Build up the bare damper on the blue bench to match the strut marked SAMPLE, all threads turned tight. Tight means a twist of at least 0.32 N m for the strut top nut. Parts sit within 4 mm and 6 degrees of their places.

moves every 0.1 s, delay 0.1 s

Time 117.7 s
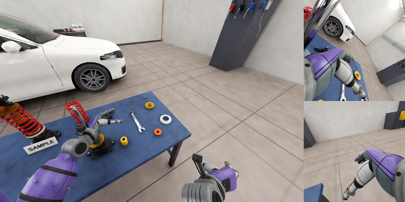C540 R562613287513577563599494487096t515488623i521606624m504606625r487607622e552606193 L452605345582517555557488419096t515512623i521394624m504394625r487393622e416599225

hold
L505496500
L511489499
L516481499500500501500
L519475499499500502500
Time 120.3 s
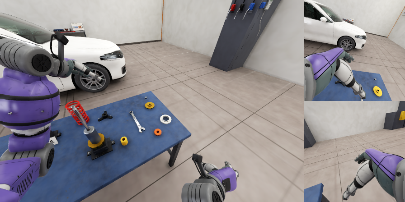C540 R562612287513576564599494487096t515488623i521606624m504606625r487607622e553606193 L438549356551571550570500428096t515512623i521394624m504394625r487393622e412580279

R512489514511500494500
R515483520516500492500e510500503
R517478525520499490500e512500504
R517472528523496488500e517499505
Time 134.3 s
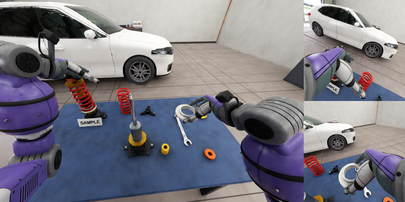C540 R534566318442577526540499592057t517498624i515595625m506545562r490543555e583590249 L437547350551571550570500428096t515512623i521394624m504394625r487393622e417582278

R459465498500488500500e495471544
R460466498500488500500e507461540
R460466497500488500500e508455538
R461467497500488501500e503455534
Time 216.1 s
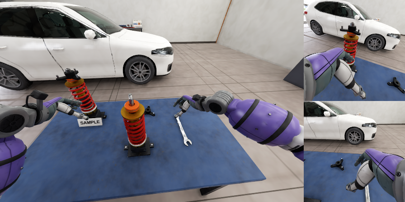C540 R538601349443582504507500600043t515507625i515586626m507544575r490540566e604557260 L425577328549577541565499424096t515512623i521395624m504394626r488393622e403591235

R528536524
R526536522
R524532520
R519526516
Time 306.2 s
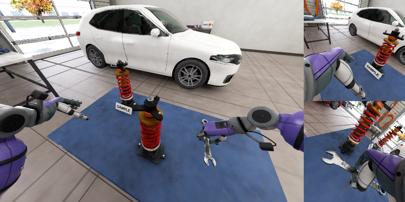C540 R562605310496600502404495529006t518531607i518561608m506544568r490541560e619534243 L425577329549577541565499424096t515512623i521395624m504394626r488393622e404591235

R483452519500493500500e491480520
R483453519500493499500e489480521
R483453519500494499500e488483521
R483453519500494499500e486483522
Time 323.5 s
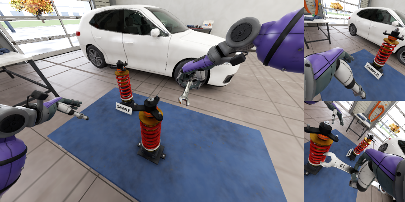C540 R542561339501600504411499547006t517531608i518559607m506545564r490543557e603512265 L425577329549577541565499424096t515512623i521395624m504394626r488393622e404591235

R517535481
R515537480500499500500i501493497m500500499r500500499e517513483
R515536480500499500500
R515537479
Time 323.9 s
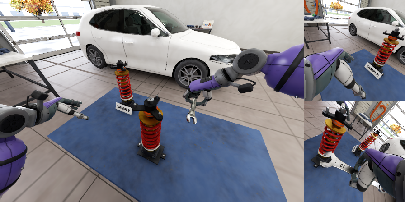C540 R549577330501600504411499545006t517531608i518559607m506545563r490543556e610518258 L425577329549577541565499424096t515512623i521395624m504394626r488393622e404591235

R515537480
R515537480500499500500
R515537480e511514484
R515537480500499500500e509513485
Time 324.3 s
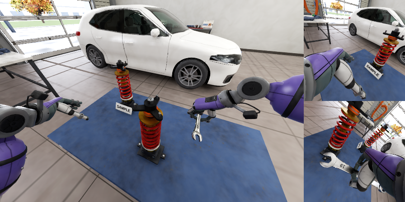C540 R555593321501600504410499544006t517531608i518559607m506545563r490543556e615525251 L425577328549577541565499424096t515512623i521395624m504394626r488393622e403591235

R514536480e508514486
R515536480e507516486
R515537479499499500500e507516485
R515536480500499500500t501510493i501494498e506513486
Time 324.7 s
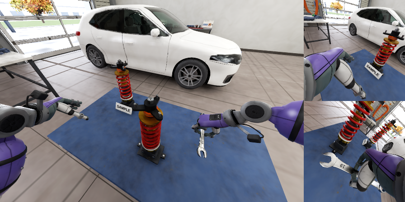C540 R562609313501600504410499543006t517531608i518559607m506545563r490543556e619532245 L425577329549577542565499424096t515512623i521395624m504394626r488393622e404591235

R515538480
R514536480
R515536479500499499500
R513535483
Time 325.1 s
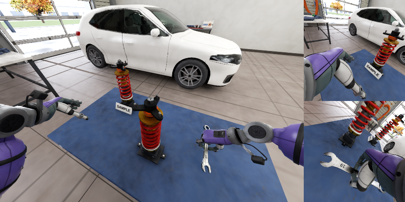C540 R568625304501600504409499542006t517531608i518559608m506545563r490543556e620539239 L425577328549577541565499424096t515512623i521395624m504394626r488393622e403591235

R510533488
R506527492
R502518497
R500511499e497504505
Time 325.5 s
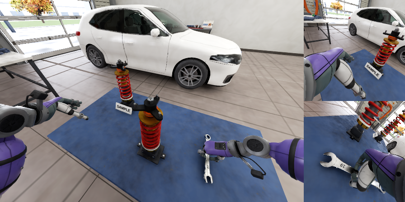C540 R571637300501600504409500542006t517531608i518559608m506545563r490543556e620545238 L425577328549577541565499424096t515512623i521395624m504394626r488393622e403591235

R499508500e498502504
R500507500e498504503
R500507500e498505503
R500505500e499503501
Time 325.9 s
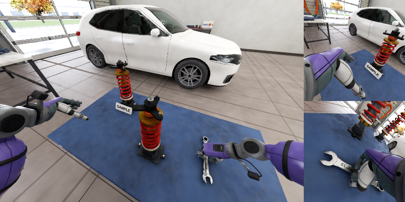C540 R571640300501600504409500542006t517533606i518562610m506545563r490543556e619546240 L425577329549577541565499424096t515512623i521395624m504394626r488393622e404591235

Re500502500
hold
hold
hold
Rt501507497
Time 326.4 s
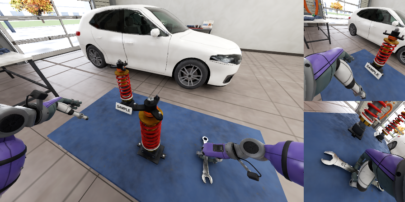C540 R571640300501600504409500542007t517532605i518563610m506545563r490543556e619546240 L425577328549577541565499424096t515512623i521395624m504394626r488393622e404591235

Rt500503499i501496499
Rt500499500i500500501
Ri500501500
Rt500498500i499502499
R501502500t500497500i499503499
Rt500495502i500504500
Rt499491501i499511500m500499505r500498504
Rt499490502i498514499m500499506r500497506
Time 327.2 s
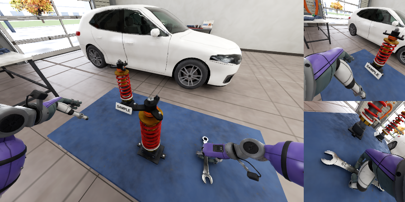C540 R571640300501600504409500542012t517528606i518566608m506545563r490543556e619546240 L425577328549577541565499424096t515512623i521395624m504394626r488393622e403591235

Ri498512499m500500506r500497507
Rt500497500i499508499m500500506r500499506
Ri500502499m500500505
Rt500502499i500499500m500499504
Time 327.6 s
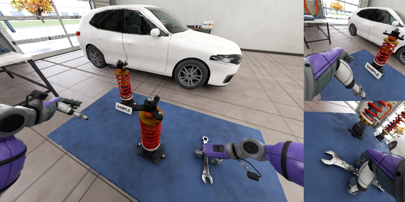C540 R571641300501600504409500542027t516519607i516580607m506544571r490540564e619546240 L425577328549577541565499424096t515512623i521395624m504394626r488393622e403591235

Rt500505498i500494499m500499500r500501499
Rt500499500i500499501m500500499r500500499
Rt500498500m500500501r500500501
Rt500501500i500498500m500500501r500500501
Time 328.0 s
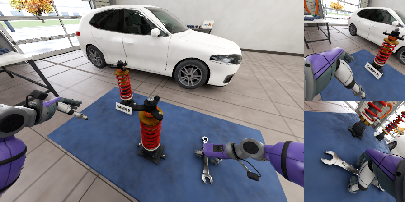C540 R571641300501600504409500542024t516521606i516577607m506543572r490540564e619546240 L425577328549577541565499424096t515512623i521395624m504394626r488393622e403591235

Rt500506499i501494499m500500497r500501498
Rt500507499i501492498m500500497r500500497
Rt500497501i500500501m500500499r500500499
Rm500500503r500499503
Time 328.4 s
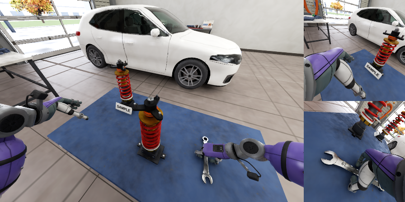C540 R571641300501600504409500542016t516526605i517571606m506543571r490541563e619546240 L425577328549577541565499424096t515512623i521395624m504394626r488393622e403591235

Rt500494501r500500503
Ri500501500
hold
hold
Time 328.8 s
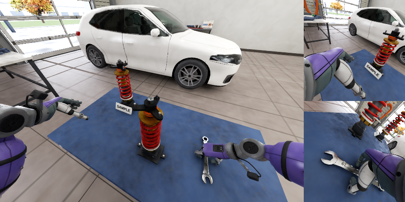C540 R571641300501600504409500542024t516519607i517574608m506543574r490540566e619546240 L425577328549577541565499424096t515512623i521395624m504394626r488393622e403591235

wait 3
R500489500
R500478500500500501500
R503473499499504502500
R505475499498509503500e506485489
R508483499497513504500
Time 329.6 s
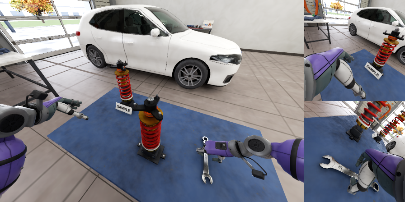C540 R572632300500600503411498546024t516519607i517574608m506543574r490540566e621541235 L425577328549577541565499424096t515512623i521395624m504394626r488393622e403591235

R510490500497516505500
R511494499496517505500
R510495499496517505500
R510495499497517505500
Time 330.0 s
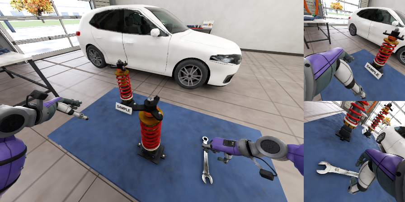C540 R575627300493600499425495566024t516519607i517574608m506543574r490540566e623539230 L425577328549577541565499424096t515512623i521395624m504394626r488393622e403591235

R511495499497517505500
R511496498497517505500
R511496498498517505500
R511496499498517506500
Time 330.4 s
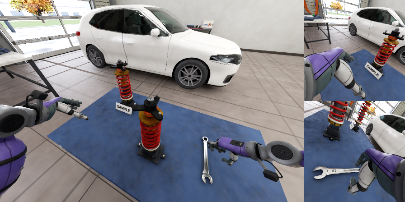C540 R580625299485599498445494583024t516519607i517574608m506543574r490540566e624537224 L425577328549577541565499424096t515512623i521395624m504394626r488393622e403591235

R511496498498517506500
R511496498498517505500
R510495499498516505500
R510495498498517506500
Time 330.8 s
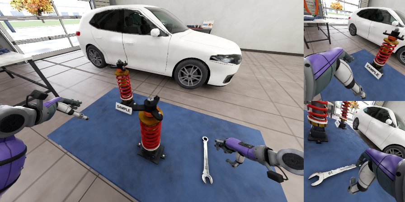C540 R584623298476597500468492594024t516519607i517574608m506543574r490540566e625536219 L425577328549577541565499424096t515512623i521395624m504394626r488393622e403591235

R511496498499517506500
R511496498500517506500
R511496498500517506500
R511496497499518506500
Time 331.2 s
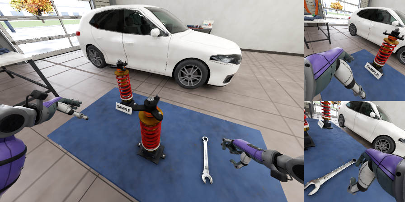C540 R588621298468595506493492599024t516519607i517574608m506543574r490540566e625535213 L425577328549577541565499424096t515512623i521395624m504394626r488393622e403591235

R510496497499518506500
R511496497500518506500
R511495498501517506500
R511495498501517506500
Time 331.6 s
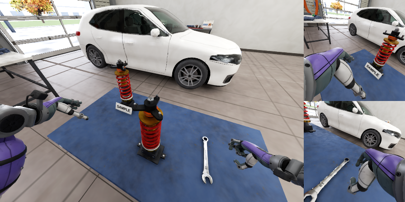C540 R593619297463592514520493598024t516519607i517574608m506543574r490540566e625535207 L425577328549577541565499424096t515512623i521395624m504394626r488393622e403591235

R511496498501518506500
R510496498502518505500
R510495498502517505500
R510495497502517506500
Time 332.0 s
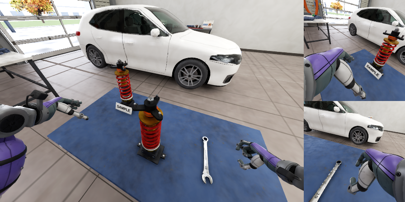C540 R597617296461588526545493589024t516519607i517574608m506543574r490540566e625534203 L425577328549577541565499424096t515512623i521395624m504394626r488393622e403591235

R510496497502518506500
R509496497503518506500
R509496497503517506500
R510496497503517505500
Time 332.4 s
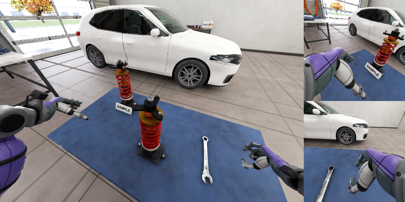C540 R601615295462583540567495574024t516519607i517574608m506543574r490540566e624534200 L425577328549577541565499424096t515512623i521395624m504394626r488393622e403591235

R510496497503517505500
R509496498503517505500
R508497498502515505500
R505497498502512504500
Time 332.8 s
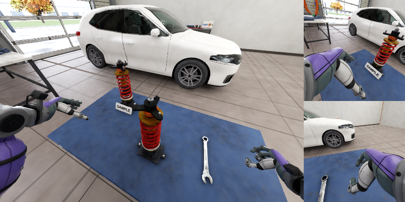C540 R606613295467578553583498555024t516519607i517574608m506543574r490540566e624533200 L425577328549577541565499424096t515512623i521395624m504394626r488393622e403591235

R504498499501509502500
R502499499501504501500
R500500500
R500500500500500500500
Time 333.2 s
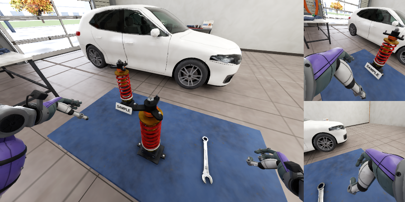C540 R607612294470576557589500546024t516519607i517574608m506543574r490540566e624533200 L425577328549577541565499424096t515512623i521395624m504394626r488393622e403591235

hold
R500500500
hold
hold
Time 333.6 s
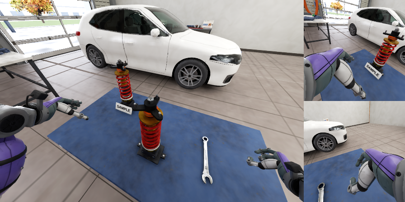C540 R607612294470576557589500546024t516519607i517574608m506543574r490540566e624533200 L425577328549577541565499424096t515512623i521395624m504394626r488393622e403591235

hold
hold
hold
hold
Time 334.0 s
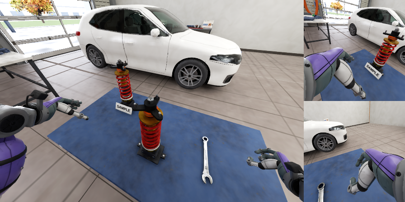C540 R607612294470576557589500546024t516519607i517574608m506543574r490540566e624533200 L425577328549577541565499424096t515512623i521395624m504394626r488393622e403591235

hold
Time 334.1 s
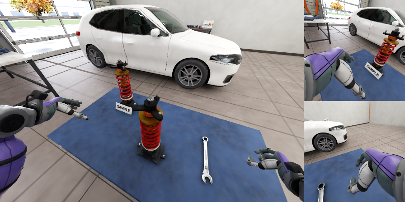C540 R607612294470576557589500546024t516519607i517574608m506543574r490540566e624533200 L425577328549577541565499424096t515512623i521395624m504394626r488393622e403591235

hold
hold
hold
hold
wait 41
done
